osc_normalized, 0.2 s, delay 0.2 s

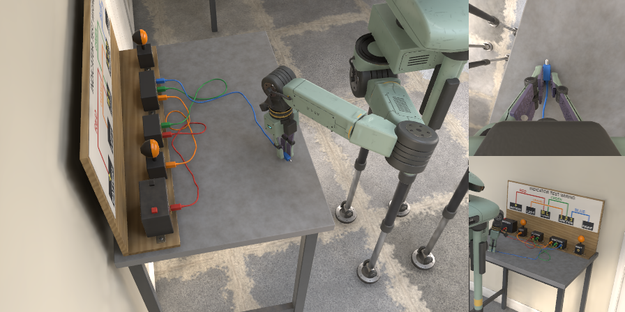R 504 99 860, -6 12 -99, 90 44 -1, 12. Base. Camera 763 974 1963, -8 -62 -78, -98 17 -3

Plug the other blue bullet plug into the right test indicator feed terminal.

[0.029, -0.044, 0.119, 0.007, -0.007, -0.049, 1.00, 0.000, 0.000, 0.000]
